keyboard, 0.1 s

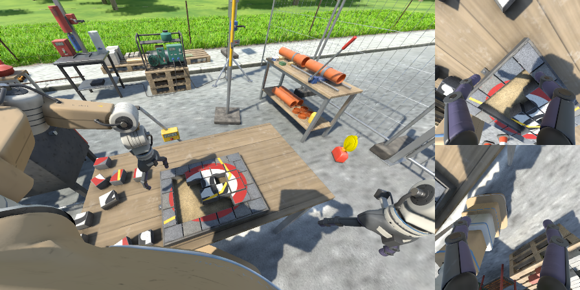R 380 477 90, 0 100 0, 88 0 -47, 126, tips 0 -74 146, 0 74 147. L -261 561 336, 1 100 0, 42 0 91, 99, tips 0 58 146, 0 -58 147. Base. Camera 1484, 0 73 68, 100 0 0

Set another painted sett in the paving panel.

L> a26 f2 w12 q8
